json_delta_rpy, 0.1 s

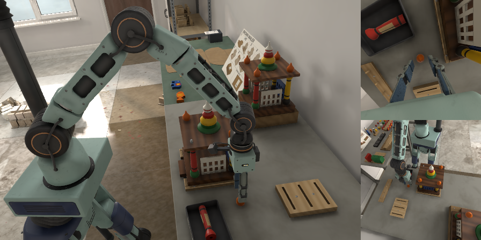R 540 57 66, 0 0 -100, -13 99 0, 48. Base. Camera 471 -565 765, -13 82 -55, 99 9 -10

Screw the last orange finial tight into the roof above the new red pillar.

{"arm": {"position": {"x": -0.1, "y": -1.0, "z": -4.1}}}
